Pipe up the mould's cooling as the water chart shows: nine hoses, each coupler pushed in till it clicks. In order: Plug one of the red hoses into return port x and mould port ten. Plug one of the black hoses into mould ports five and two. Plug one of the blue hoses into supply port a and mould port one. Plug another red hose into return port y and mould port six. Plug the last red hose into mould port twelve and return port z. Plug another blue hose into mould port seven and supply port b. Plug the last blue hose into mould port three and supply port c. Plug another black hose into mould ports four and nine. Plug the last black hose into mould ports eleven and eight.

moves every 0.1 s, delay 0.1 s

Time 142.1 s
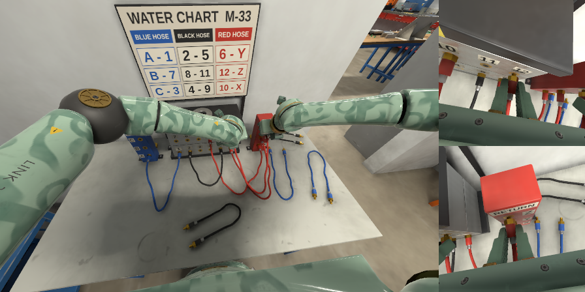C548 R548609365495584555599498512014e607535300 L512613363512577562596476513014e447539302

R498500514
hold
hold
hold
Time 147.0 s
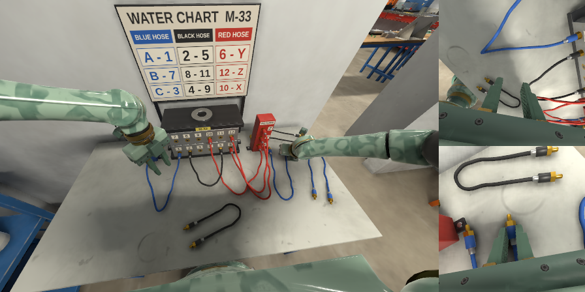C548 R583644367510582556599499485014e613552294 L453602316515598491554500584031e392521282

hold
R499489501 L500498500
R499474502499499500500 L500496501
R498456506498498500500 L501493500500500499500
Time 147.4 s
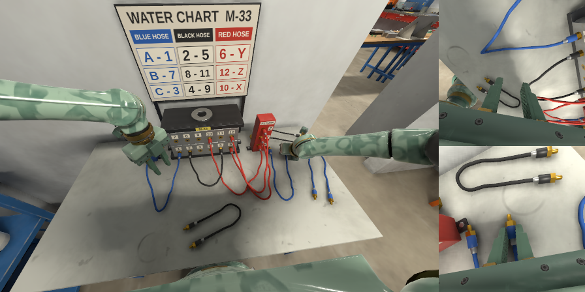C548 R583641367509582556599499485014e613551293 L453602316515598490554500584031e391520281

R497445509496498500500 L502492498499501498500
R494435513494497500500 L504496497498501497500
R492431515493496501500 L506501497497501496500
R491429516493495501500 L507504497497500495500
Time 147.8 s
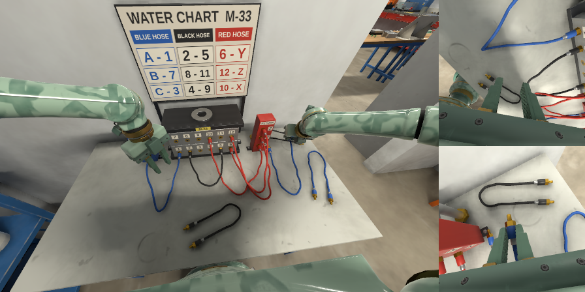C548 R581618371507586551599498489014e616540292 L454600316518598489555500583031e391520281

R492428516493495501500 L507505497497500495500
R493427516492496501500 L506506497498501495500
R493427516492496501500 L506507497498501495500
R492428516493496500500 L506507497497501495500
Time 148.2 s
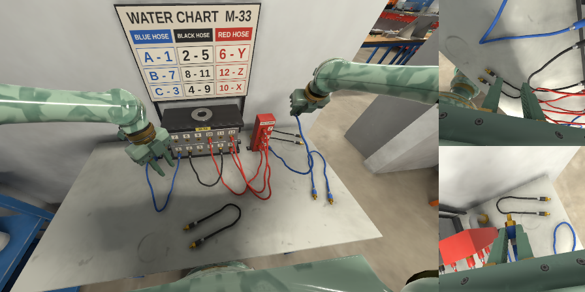C548 R578589378503591542600499495014e614529293 L457602315524596485556499583031e391524282

R493428516493496500500 L506508497497501495500
R494428517493496500500e465469516 L506507497498500496500
R492429514493496500500 L506507497498500496500
R482435503494496500500 L506507497497501495500
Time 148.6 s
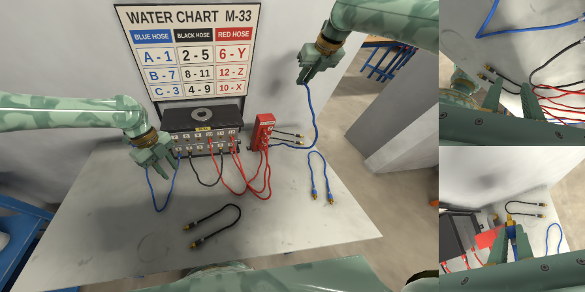C548 R576559385500594533600499501014e603517299 L459605314530593481557499582031e390528282

R472444490495496500500 L506507497497501495500
R468456482497497499500 L506507496497501496500
R467467478497498500500 L506506496498501496500
R463482471498498500500 L506506497498500495500
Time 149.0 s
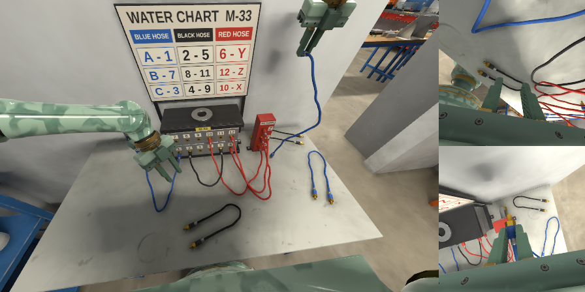C548 R565537381499596528600499506014e590506301 L462608313536590476558499582031e391532283

R458494465 L506506497497500495500
R451499457499499500500e504483487 L506507497497501496500
R445500453499498501500e498481488 L506507497498501496500
R442500452 L506508496498501496500
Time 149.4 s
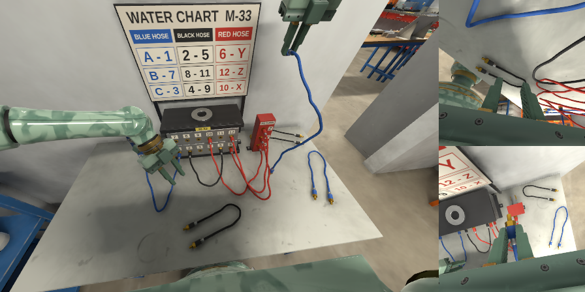C548 R546534366499596527600499508014e591499297 L464611312541587472559498581031e391536284

R442500454499498500500 L506507496498500496500
R443500457498498500500 L507507496498500497500
R443501459 L506507496498500497500
R444501461499498501500 L506508496498501498500
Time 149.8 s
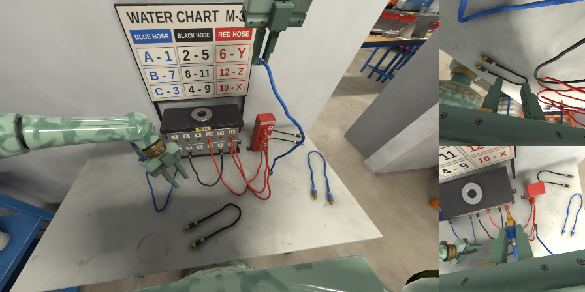C548 R522534348499597526599499510014e584491294 L467615310545584469559498581031e391540284

R446501464 L506508496499501498500
R456500472 L506507496499500498500
R466501479499499501500 L506507496
R473508483 L506507496500500499500
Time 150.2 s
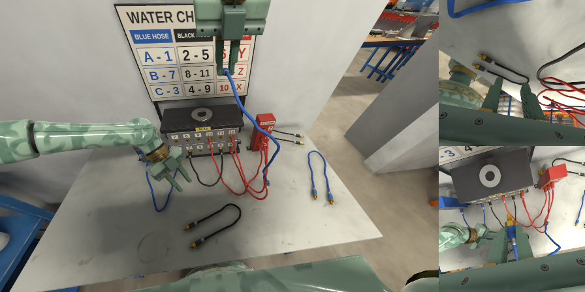C548 R502534335498596526599499512014e571485293 L470618309548582467559498580031e393544285

R475517485 L507508495
R479523488500499500500 L506507495
R484526492 L505507495499500500500
R493525495 L505506496
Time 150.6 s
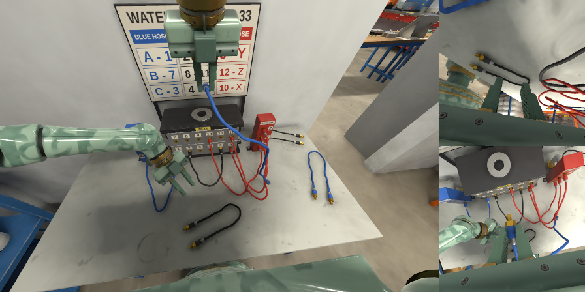C548 R493542330497597526599499513014e563485294 L472621307548581467560497580031e394546286

R498523498 L505506497
R501523499 L504504497
R500523499 L503503497
R500515499
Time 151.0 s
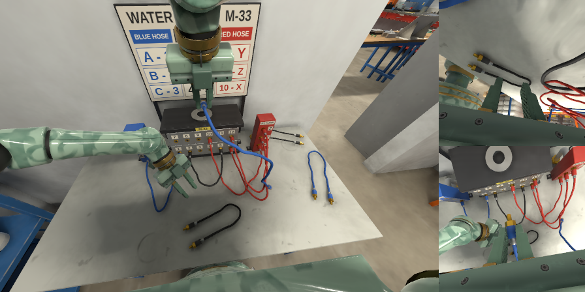C548 R491552329497597526599499513014e562489297 L474623306548581466559498580031e395548286

hold
hold
hold
hold
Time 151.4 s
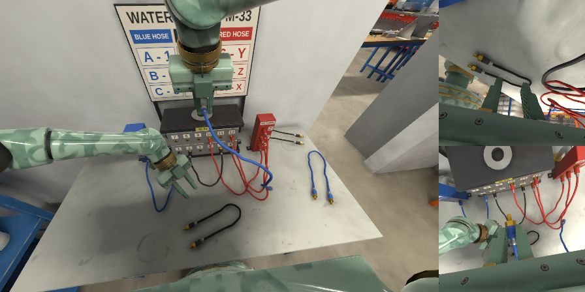C548 R491555329497597526599499513014e562490299 L474624306548581466560498580031e395548286

hold
hold
R501499499
R507499500
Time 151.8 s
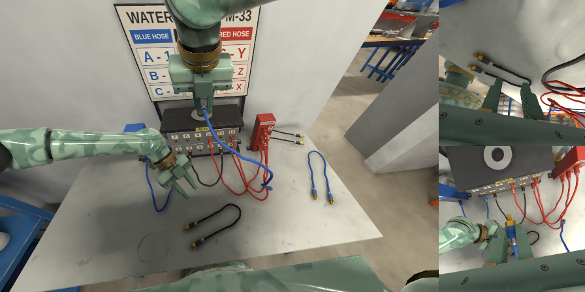C548 R491555329497597526599499513014e562490299 L474624306548581466559498580031e395548286

R516499501
R526499501
R533499501
R539497501
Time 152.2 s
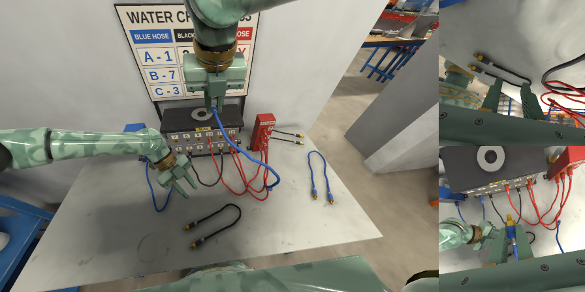C548 R499555329497597526599500513014e568490298 L474624306548581466559498580031e395548286

R543494502
R544490502
R543486502
R540479501
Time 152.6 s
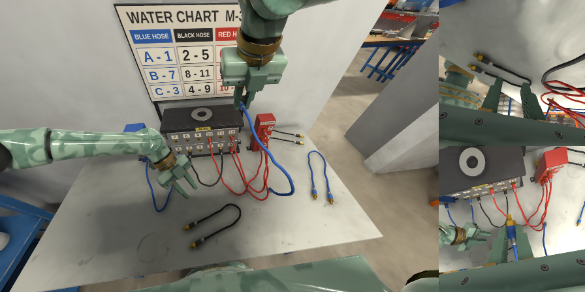C548 R516552330496597526599500514014e584492295 L474624306548581466559498580031e395548286

R535473501
R529466501
R523462501
R517458500
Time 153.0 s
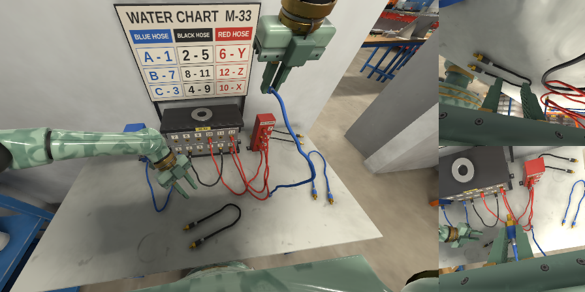C548 R530541331496597525599500513014e597492287 L474624306548581466559498580031e395548286

R508457501500500500500
R493459506
R479464512
R470472513
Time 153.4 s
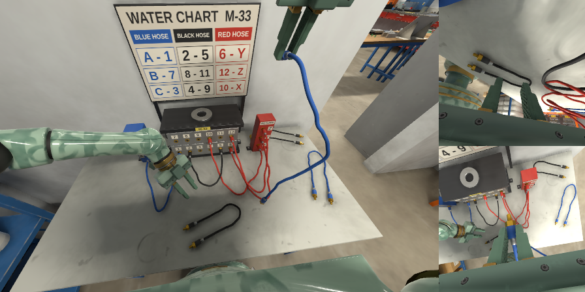C548 R531524333496597525599501513014e595486283 L474624306548581466560498580031e395548287

R467480510e466492511
R462489505e465496513
R456496501
R456500496
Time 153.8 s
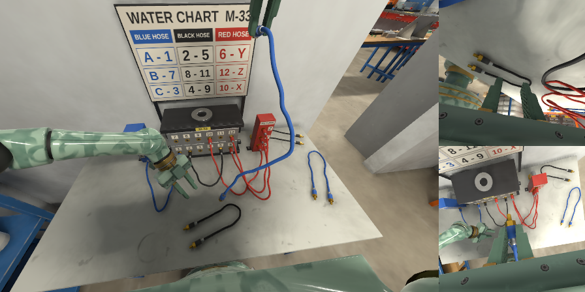C548 R516516336497597525599500513014e580482287 L474624306548581466560498580031e395548286

R459505491
R463526487500500501500
R465550485
R471564485
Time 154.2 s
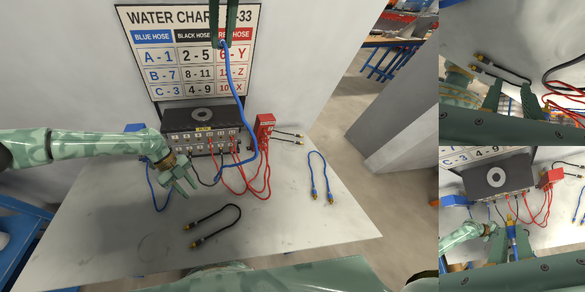C548 R500524333497597526599500513014e567481290 L474624306548581466560498580031e395548287

R478563488
R488547492
R496532496
R501525498
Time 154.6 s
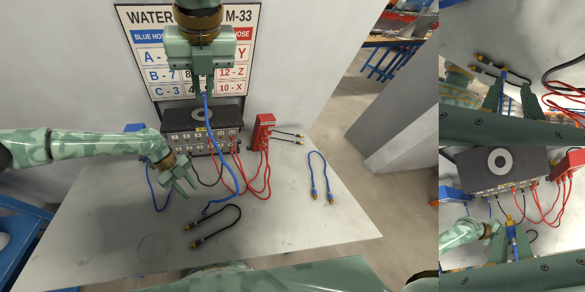C548 R492546329497597526599500513014e563487296 L474624306548581466560498580031e395548286

R501524498
R500515499
R500505499
hold
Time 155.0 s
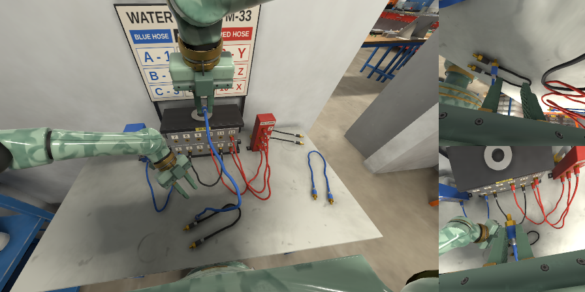C548 R492555329496597526599500513014e563490299 L474624306548581466559498580031e395548286

hold
hold
hold
L500505494498500500500
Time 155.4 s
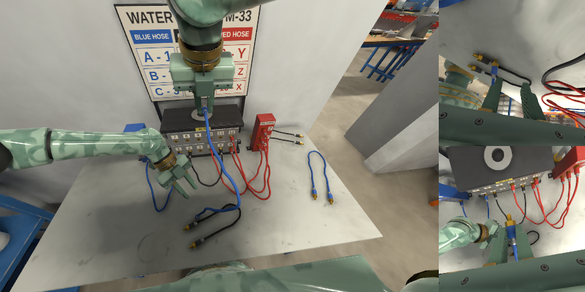C548 R492555329496597526599500513014e563491299 L474624306548581466559498580031e395548286

L500512487496500499500
L500518481494500499500
L501521478493499500500
L505522475493499500500
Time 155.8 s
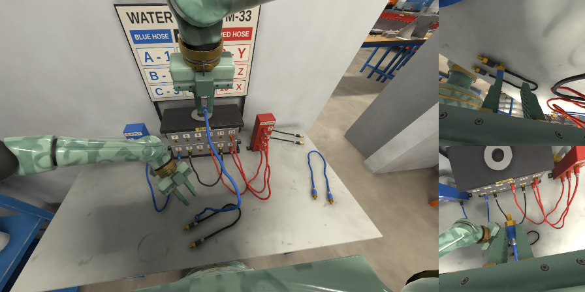C548 R492554329496597526599500513014e563491299 L474630300549578461559503580031e395552286

L509519475495499500500
L511513480497500500500
L511507486
L509503492
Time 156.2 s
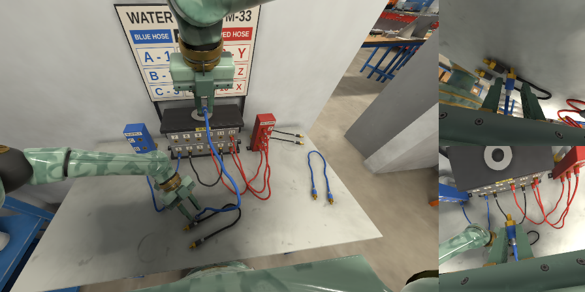C548 R492554329496597526599500513014e563491299 L478637291549575456559508580031e397558285

L506501495
hold
hold
hold
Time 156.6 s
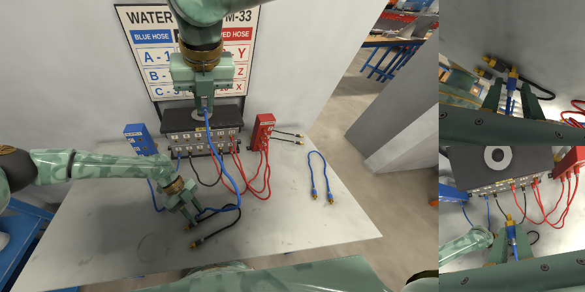C548 R492554329496597526599500513014e563491299 L480638289549576456559508580031e398559286

L500499500500500500469
hold
hold
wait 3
R496504500500500501500 L494491504
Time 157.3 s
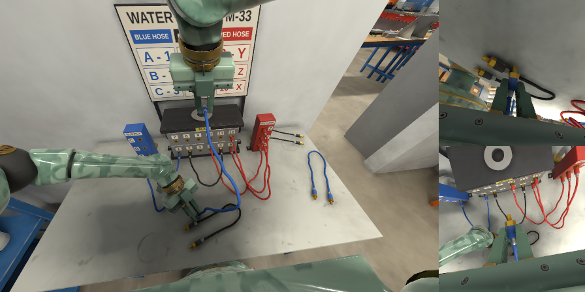C548 R492554329496597526599500513014e563491299 L480637289549575456559508580014e398558286

R491508501501500502500 L488482509
R487514501502500503500 L480471515e487477497
R485520501504500503500 L474464517501501501500
R484525501505500504500 L469458518502503502500
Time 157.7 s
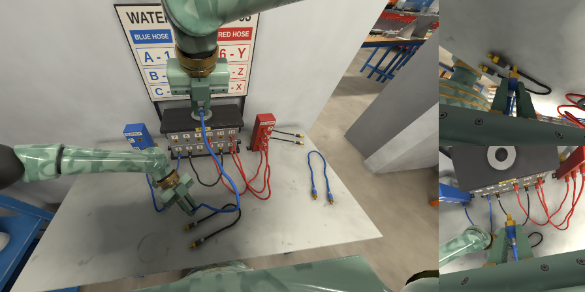C548 R489558330494596527599502513014e561492300 L475631293549576457559508581014e394553285

R483526501505501505500 L466455518503505504500
R483527502505501506500 L463454516505508506500
R483527501505500506500 L462455512507511508500
R483527501505500505500 L460457508510515510500
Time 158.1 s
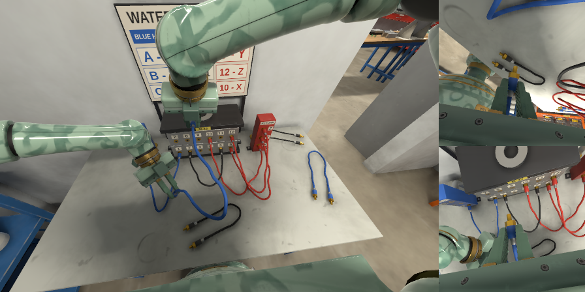C548 R482569331489593534599507513014e556497303 L461612300543580458563507577014e387539281

R483527501505501505500 L460461505513517511500
R483527501505501506500 L461470506516519513500
R483528501505501506500 L463478510519519514500
R484527501505501505500 L467488516522519514500
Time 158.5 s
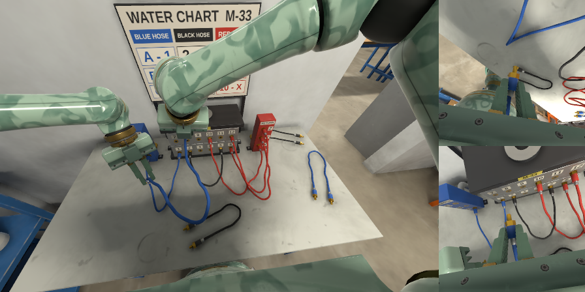C548 R474580331482590541598513513014e550502306 L445597303521592468578504562014e383525274

R484527502505501505500 L470496520524518513500
R483527501505501505500 L474504523526517511500
R483528502505501505500 L477509525528516510500
R484528503504502505500 L480515528529515509500
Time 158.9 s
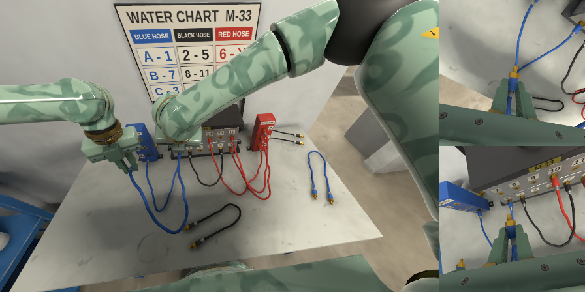C548 R467592332477585547597519513014e542510308 L432594311498600498591503541014e378522268

R485528504504502504500 L483519530529514507500
R486528505504501504500 L485525532528513505500
R487528506503501503500e490531504 L486530532526512504500
R490525506e495534505 L489535528520509503500e494527494
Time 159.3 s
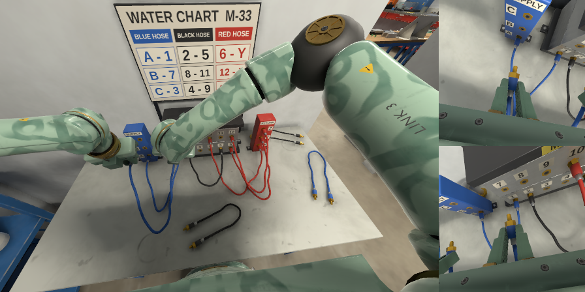C548 R461604334473581552596524513014e535520309 L424602324490592538597501523014e373532263

R492522507501500501500e497531504 L493537522513506501500
R495516506e498522502 L497531515507503500500
R497512504e498516501 L499523509
R499506502e501510501 L500513504501501500500
